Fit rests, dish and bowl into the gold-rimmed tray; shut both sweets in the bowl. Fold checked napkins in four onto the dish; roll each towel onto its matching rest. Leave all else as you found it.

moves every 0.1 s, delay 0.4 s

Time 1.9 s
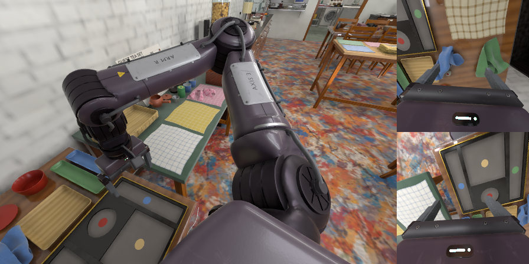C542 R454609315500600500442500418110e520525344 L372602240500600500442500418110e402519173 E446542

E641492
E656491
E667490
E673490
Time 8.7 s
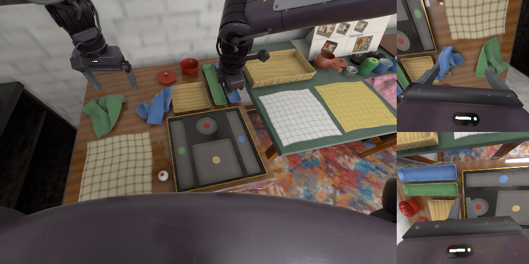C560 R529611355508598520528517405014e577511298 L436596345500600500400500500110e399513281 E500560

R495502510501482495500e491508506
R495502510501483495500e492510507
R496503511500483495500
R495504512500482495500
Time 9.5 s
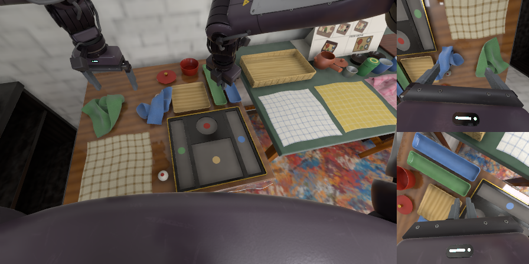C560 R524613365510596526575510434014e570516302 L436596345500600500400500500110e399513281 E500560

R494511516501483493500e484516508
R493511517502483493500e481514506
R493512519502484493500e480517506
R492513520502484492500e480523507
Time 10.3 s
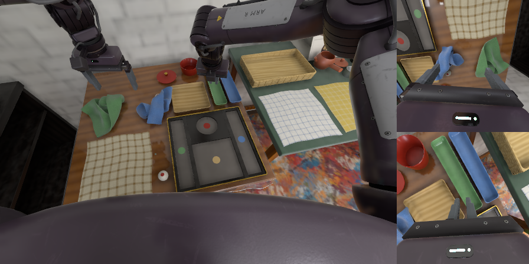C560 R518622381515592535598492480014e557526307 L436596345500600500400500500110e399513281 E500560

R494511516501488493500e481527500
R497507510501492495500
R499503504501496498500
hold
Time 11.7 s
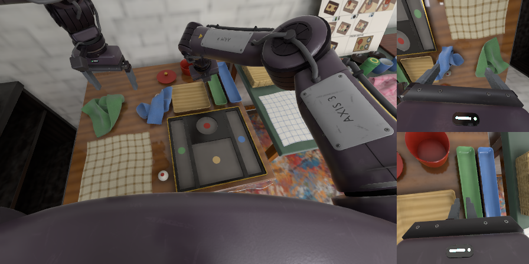C560 R512632394518588543595473514014e544544309 L436596345500600500400500500110e399513281 E500560

R502502499
R502504500
R502505500
R502505500
R502504501e496513500
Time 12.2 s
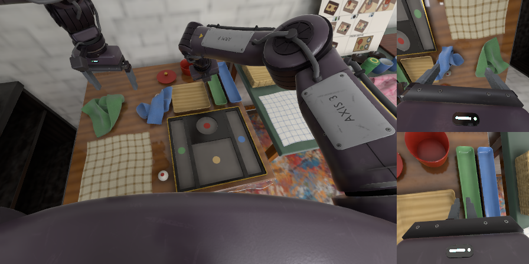C560 R513632394518588543595473514014e544543309 L436596345500600500400500500110e399513281 E500560

R502504501
R503505499
R502504500
R502504500
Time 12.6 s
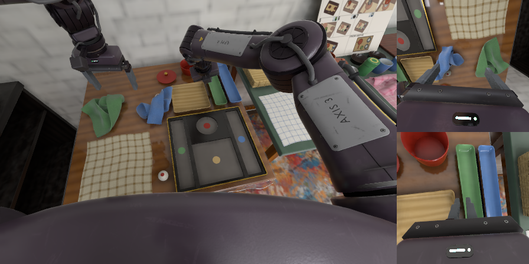C560 R513634395518588543595473514014e543545309 L436596345500600500400500500110e399513281 E500560

R502504500
R502504501
R501504501
R502504500
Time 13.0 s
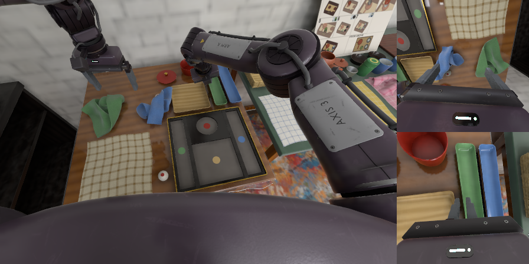C560 R513637396518588543595473514014e543549310 L436596345500600500400500500110e399513281 E500560

R502504500
R503504501
R502504500e495513498
R502504500e494514498
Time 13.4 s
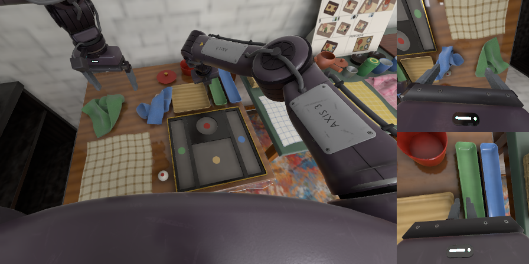C560 R514639397518588543595473514014e542551309 L436596345500600500400500500110e399513281 E500560

R503504500
R502504500
R502504500
R502502500
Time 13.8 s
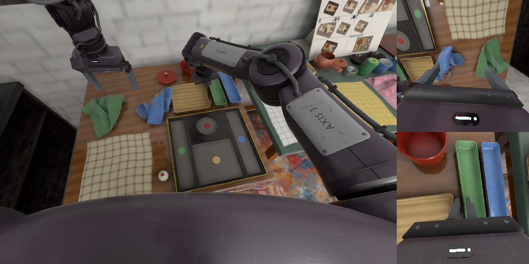C560 R514642398518588543595473514014e541554309 L436596345500600500400500500110e399513281 E500560

hold
hold
R502499497
R502499497
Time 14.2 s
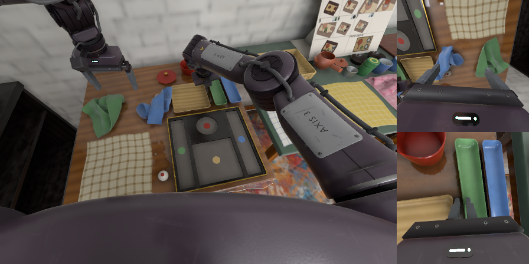C560 R514644399518588543595473514014e539557308 L436596345500600500400500500110e399513281 E500560

R502499497500500500494
hold
hold
hold
R501499498500500500497
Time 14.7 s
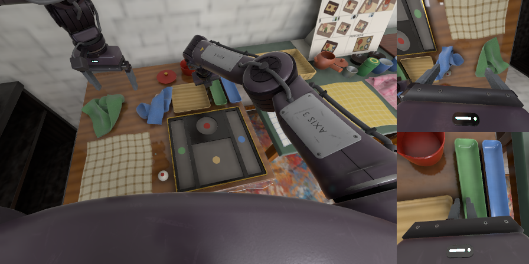C560 R515644399518588543595473514014e538558308 L436596345500600500400500500110e399513281 E500560

hold
R501499497500500500497
hold
hold
hold
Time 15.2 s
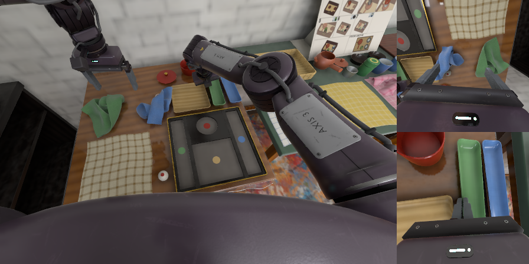C560 R515644399518588543595473514003e538558308 L436596345500600500400500500110e399513281 E500560

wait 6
R503499496
hold
hold
hold
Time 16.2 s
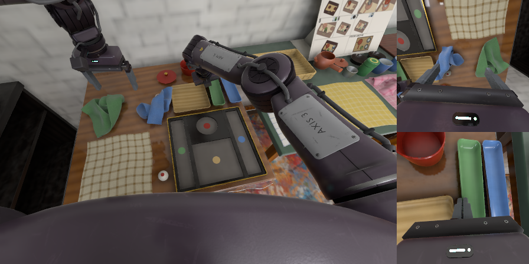C560 R514644399518588543595473514002e538558308 L436596345500600500400500500110e399513281 E500560

R501489497
R501477497
R502465497
R502459496500498500500
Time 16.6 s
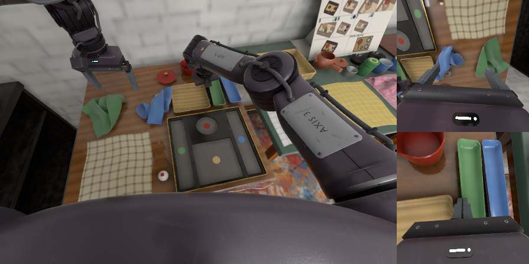C560 R515644399518588543595473514002e539557308 L436596345500600500400500500110e399513281 E500560

R501461492499493500500
R499469486499488500500
R498480483499485501500
R497490482499483501500
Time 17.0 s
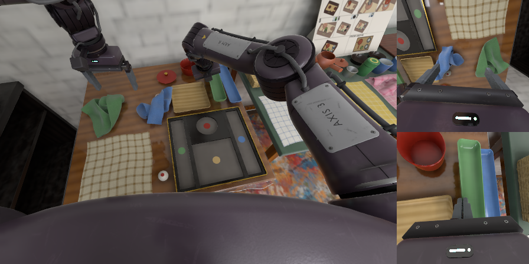C560 R515633398518588543595473515002e542551309 L436596345500600500400500500110e399513281 E500560

R496497482499483500500
R496499483500483500500
R496500482500482500500
R496499482500482500500
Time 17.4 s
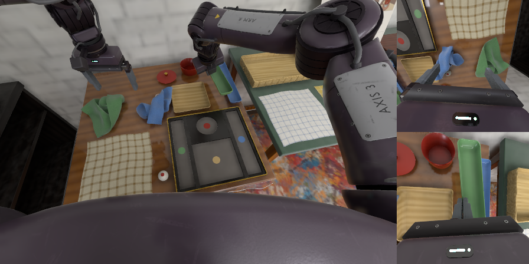C560 R513621392508589545590474536002e558536310 L436596345500600500400500500110e399513281 E500560

R497499482500483500500
R497499482500483501500
R496499482500482501500
R496500482499482500500
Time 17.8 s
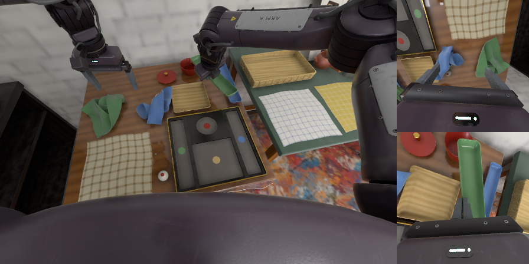C560 R511621385497589546578473556002e566533309 L436596345500600500400500500110e399513281 E500560

R497499482499483500500
R497499483500483500500
R496499482500483500500
R496499482500482500500e509496496
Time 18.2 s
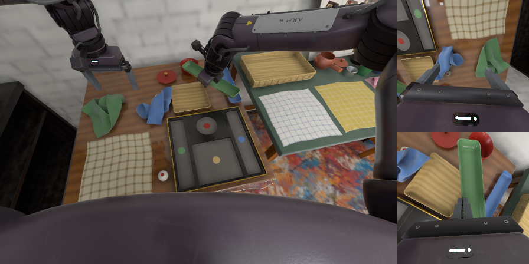C560 R509621378485589544561474575002e575531307 L436596345500600500400500500110e399513281 E500560

R497499483500482500500e507495496
R496499482500483501500
R496500482500483501500
R496499482500483500500
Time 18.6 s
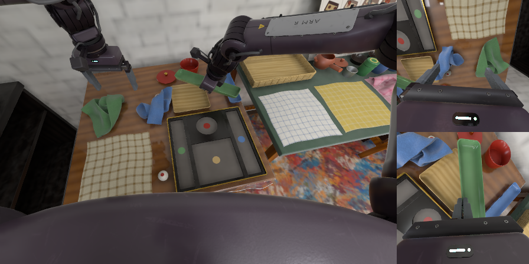C560 R507621370474589538539474588002e581529305 L436596345500600500400500500110e399513281 E500560

R497499482500483500500
R496499482500482500500
R496499483500482500500
R496499483500483500500
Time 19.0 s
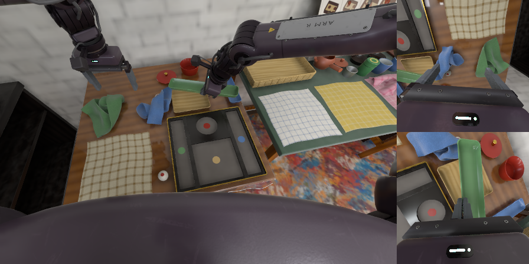C560 R506621363465589529514474596002e586528302 L436596345500600500400500500110e399513281 E500560

R496499482500483500500
R496499482500482500500
R496499482500482500500
R496500482500483500500
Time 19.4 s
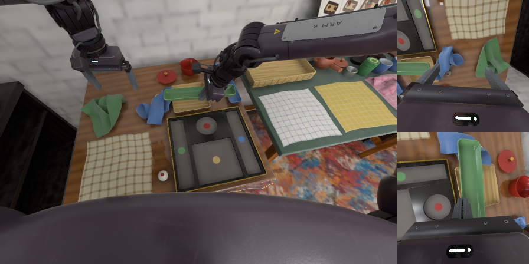C560 R504621356458589519488474596002e588526301 L436596345500600500400500500110e399513281 E500560

R497500482500483500500
R497499482500483500500
R496499483500483500500
R495499483500482500500
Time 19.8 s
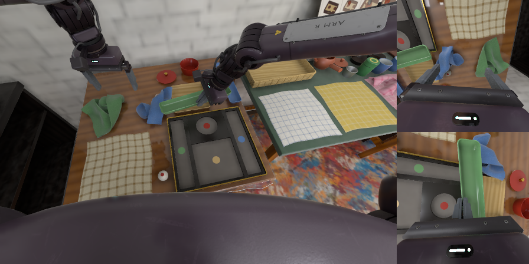C560 R502621348455589507462474589002e588525301 L436596345500600500400500500110e399513281 E500560

R496499482500482500500
R497499482500483500500e488494502
R496500482500483500500e487494502
R496499482500483500500e485496503
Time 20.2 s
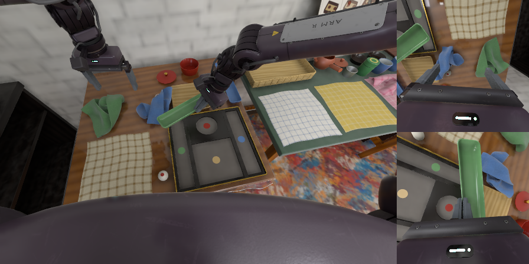C560 R500621341455589495440474576002e586524301 L435596345500600500400500500110e399513281 E500560

R496499482499483500500
R496499482499483500500
R496499482500482500500
R497499483500482501500
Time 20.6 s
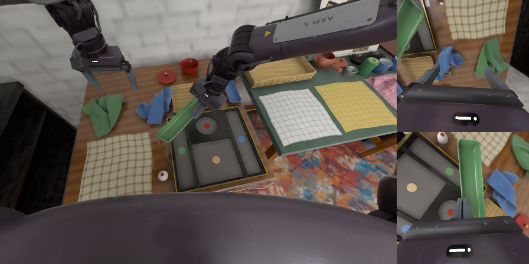C560 R498621333458589483422474557002e582521301 L436596345500600500400500500110e399513281 E500560

R497499483500483500500
R496499482500483500500
R496499482500482500500
R496500482500483500500
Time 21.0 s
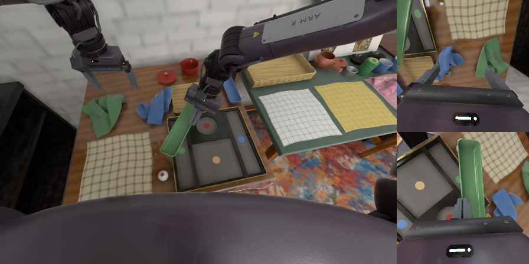C560 R496621326464589472410474534002e576518302 L436596345500600500400500500110e399513281 E500560

R496501482500483500500e477493499
R497505483499483501500e471491497
R498518487499487501500e468498500
R499530490499491501500e471509504
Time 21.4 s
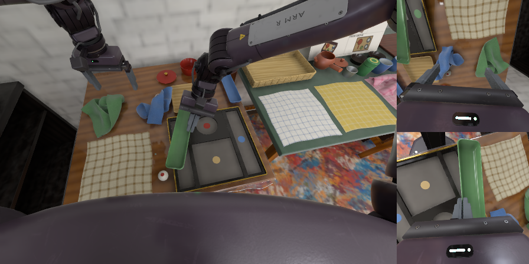C560 R494621318473589464404474509002e569516302 L436596345500600500400500500110e399513281 E500560

R499529495500495501500e479514506
R500521498
R501510499
R502503499
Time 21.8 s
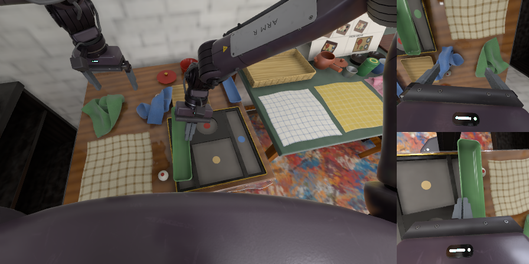C560 R492627312481588457404474488002e557513301 L436596345500600500400500500110e399513281 E500560

hold
hold
hold
hold
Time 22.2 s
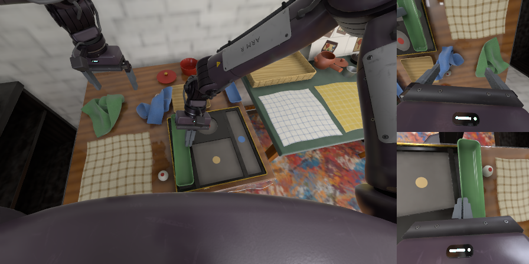C560 R492635311481588457405473485002e552517303 L436596345500600500400500500110e399513281 E500560

R500499500
R500499501
hold
R500500500
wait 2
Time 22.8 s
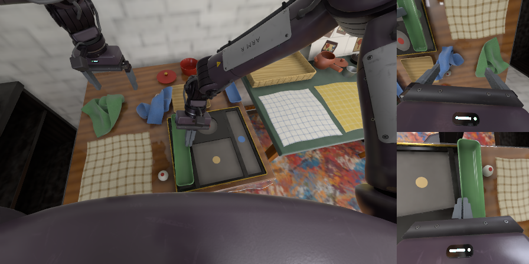C560 R492635312481588457405473485002e552517303 L436596345500600500400500500110e399513281 E500560

R501503498500499500500
R501507497500497500500e489504501
R500506498
R499503498
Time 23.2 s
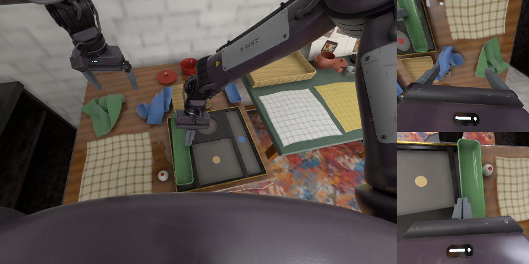C560 R492635312482588457405473485002e551517303 L436596345500600500400500500110e399513281 E500560

R499501498500499500500
hold
hold
hold
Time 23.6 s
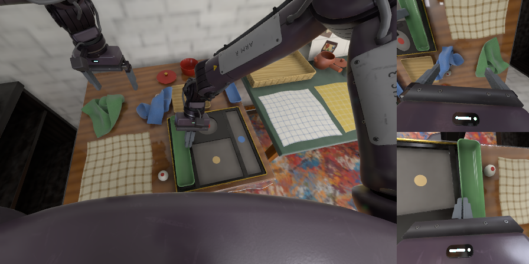C560 R492637312483588456405473483002e548518303 L436596345500600500400500500110e399513281 E500560

R501500499
R501501499
R501502499
R500503499501501500500
R500502499
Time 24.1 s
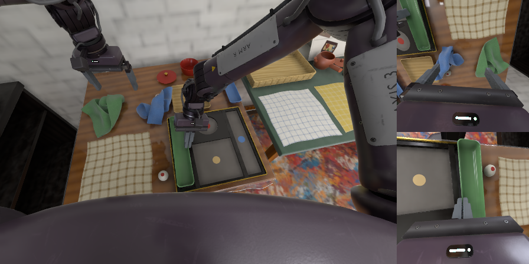C560 R491638311484588456405473482002e548519303 L436597345500600500400500500110e399513281 E500560

R500501498500500500500
hold
R501499499
hold
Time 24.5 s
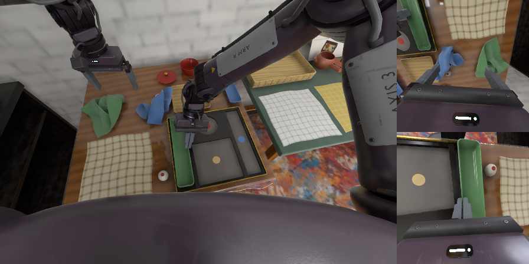C560 R491639311483589457405474483002e547519304 L436597345500600500400500500110e399513281 E500560

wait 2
L501500499
Re501503500 L501502499e502504502
Re502504499 L501506499e502508502
R501498499e502505498 L501509499e502511502
Re503505497 L501511499e502513502
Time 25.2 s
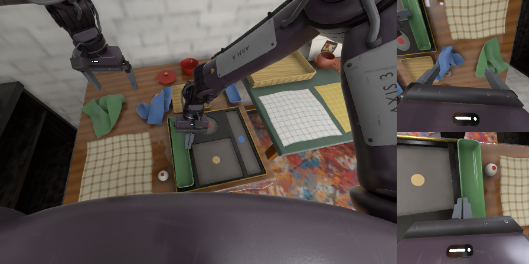C560 R491639311483588456405474482002e547519304 L436596345500600500400500500110e399513281 E500560

Re503507496 L501513499e502515502
Re504508496 L501516498e502517502
Re505509495 L501518499e502519502
Re505509494 L501518499e502521502
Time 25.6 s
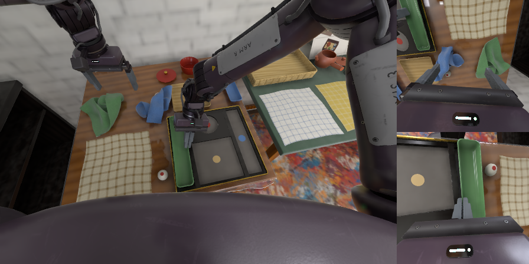C560 R491637311483588456405474482002e548517303 L436597345500600500400500500110e399513281 E500560

Re505510494 L501519499e501522502
Re505510494 L501519499e501521502
Re504511494 L501519499e502520502
Re504511495 L501518499e502519502
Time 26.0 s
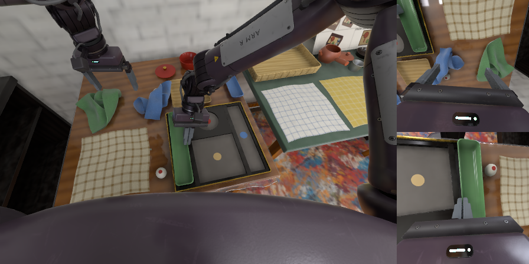C560 R491629311483589457405474482002e550513301 L436597345500600500400500500110e399513281 E500560

Re504511495 L501516499e501518502
R500499499e503509496 L500513499e501515502
R500500499e502508497 L500511499e501512502
Re501507498 L501509499e502510502
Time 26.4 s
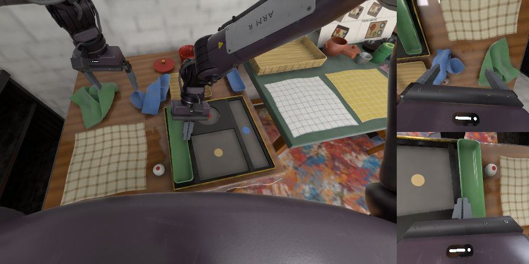C560 R491620311483589457405474482002e553507298 L436597345500600500400500500110e399513281 E500560

R501500499 L501506499e502507502
hold
hold
hold
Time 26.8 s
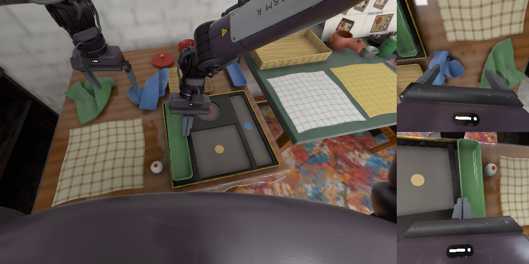C560 R491613311483589457405474482002e555504295 L436596345500600500400500500110e399513281 E500560

R501501500
R502502500500499500500
R502502500500498501500
R502503499
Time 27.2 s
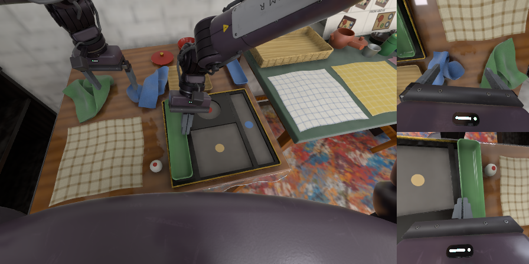C560 R491612311483588456405474482002e555503295 L436596345500600500400500500110e399513281 E500560

R502504499
R501504499
R501504500
R501504500
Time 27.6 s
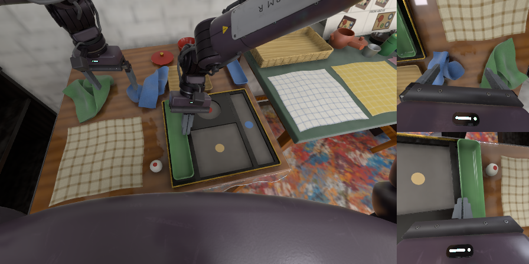C560 R491613311484588456406473481002e555503295 L436596345500600500400500500110e399513281 E500560

R501504499
R501499499
hold
hold
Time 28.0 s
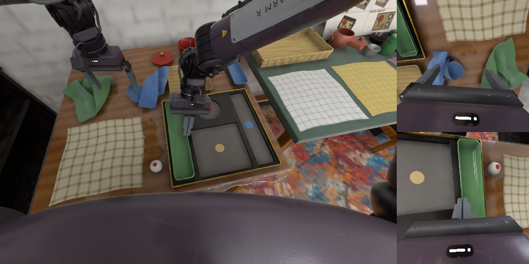C560 R492615312484588456406473481002e554504296 L436596345500600500400500500110e399513282 E500560

hold
hold
hold
R500500499500500500510
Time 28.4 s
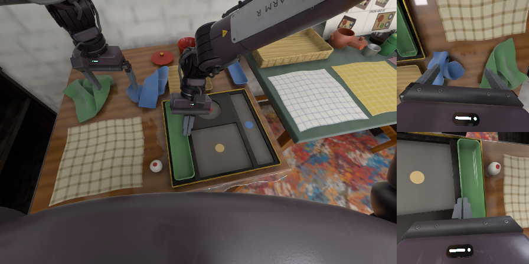C560 R492614312484588456406473481002e554504296 L436596345500600500400500500110e399513281 E500560

hold
hold
hold
hold
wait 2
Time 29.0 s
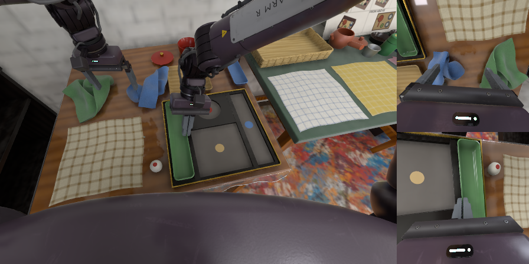C560 R491614311484588456406473481010e554504296 L436596345500600500400500500110e399513281 E500560

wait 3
R503495502
R504489505
R504483508
R504480509
R503482508
R503488505
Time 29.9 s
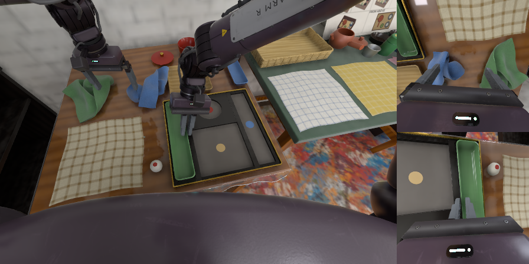C560 R492614312484588456406473481012e554504295 L436596345500600500400500500110e399513281 E500560

R502494502
hold
R501499499
hold
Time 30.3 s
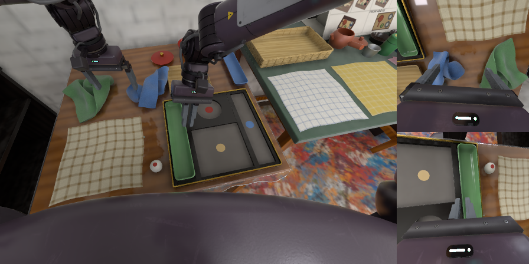C560 R493606316484588456406473481012e556501293 L436596345500600500400500500110e399513281 E500560

R501499499500500500540
R503498502500503498540
R505497505501508496540
R507496508502512494540
R509495510502515493540
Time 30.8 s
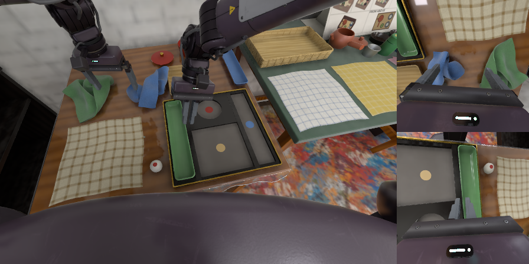C560 R493605316484588456406473481012e556501293 L436596345500600500400500500110e399513281 E500560

R510495512502517493540
R510495512502517493537
R510494511502517493500
R510494511502517493500
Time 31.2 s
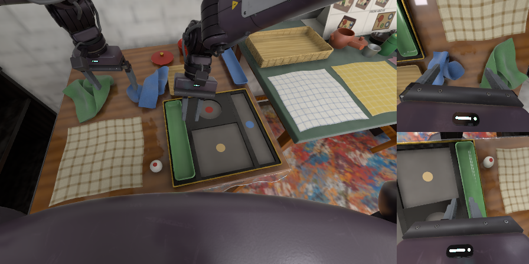C560 R496603320484590460402481497043e558499292 L436596345500600500400500500110e399513281 E500560

R510494511502517494500
R509495512502517494500
R510495512502517494500
R510494511502517495500
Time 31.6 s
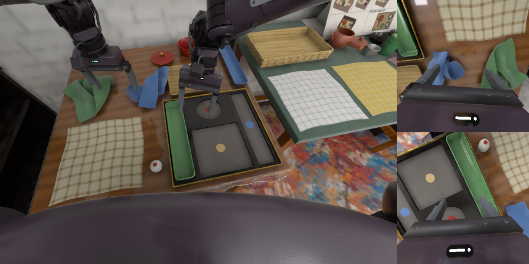C560 R500601325484593466402490519080e560498291 L436596345500600500400500500110e399513281 E500560

R510494511502517495500e509503503
R510495511502517495500e509506505
R510495511502517496500e510507505
R509495511503517496500e509507504
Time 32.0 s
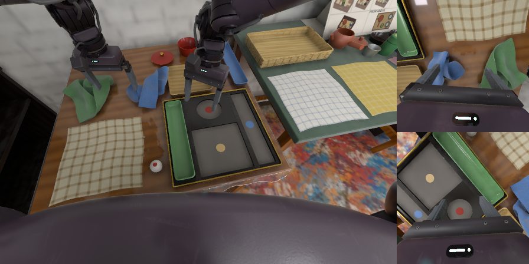C560 R504599331485595473410498544080e562497290 L436596345500600500400500500110e399513281 E500560

R509494511503518496500e509507505
R510494511502518497500e508507505
R510495511502518497500e506505503
R510495511502517497500
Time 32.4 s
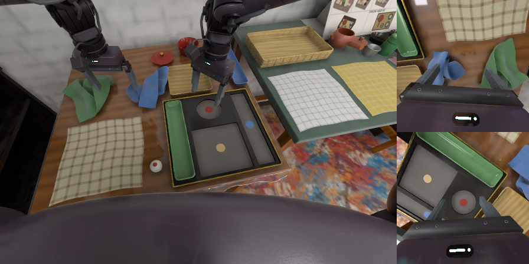C560 R508597336485597480425502566080e566499290 L436596345500600500400500500110e399513281 E500560

R509495512502517498500
R509496513502518498500e505506505
R510497514503518498500e506509507
R510498514502518498500e505509506
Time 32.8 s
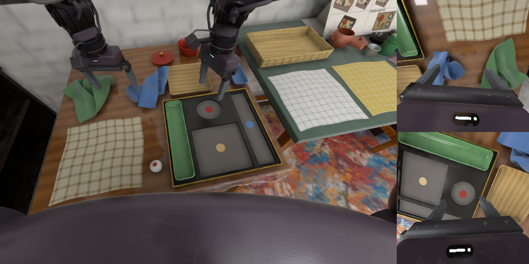C560 R511594341486598487446503584080e571501292 L436596345500600500400500500110e399513281 E500560

R510499515502518498500
R509500516502518499500
R509501516502518499500
R510501517502518499500
